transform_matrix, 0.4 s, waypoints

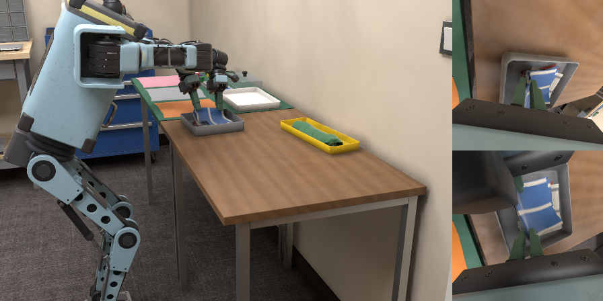R 424 77 847, 16 -44 -89, 6 -89 45, 10. L 514 82 835, -10 -46 -88, 5 -89 46, 10. Base. Camera -54 -1864 1381, 27 90 -34, 96 -30 -1
right matrix: 0.985 0.056 0.163 0.424 0.123 -0.892 -0.436 0.077 0.121 0.449 -0.885 0.847; gripper: 0.010
left matrix: 0.994 0.049 -0.102 0.514 -0.004 -0.886 -0.463 0.082 -0.113 0.460 -0.881 0.835; gripper: 0.010
base: 0.000 0.000 0.000

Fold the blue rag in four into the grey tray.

right matrix: 0.985 0.055 0.164 0.425 0.122 -0.891 -0.436 0.074 0.122 0.450 -0.885 0.849; gripper: 0.016
left matrix: 0.994 0.049 -0.103 0.514 -0.004 -0.886 -0.463 0.080 -0.114 0.460 -0.880 0.837; gripper: 0.016
